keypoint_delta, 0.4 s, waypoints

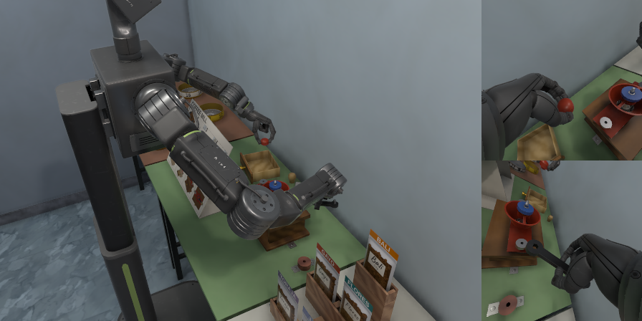R 196 849 964, -10 99 2, 22 0 97, 5, tips 15 26 90, 15 49 92, 6 37 53, -8 34 48, -18 34 44. L 50 797 1263, 8 93 -37, -98 0 -20, 23, tips 13 -20 104, 20 -56 105, 6 -56 105, -9 -36 47, -18 -35 43. Base. Camera 1058, -3 57 82, 100 5 0

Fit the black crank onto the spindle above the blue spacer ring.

R432484564498499519512499501t500507498i501493496m500500500r500500500l500500500 L500499500515501503485501497t501491498i500503499m500505498r500500500l500500500 B500500500
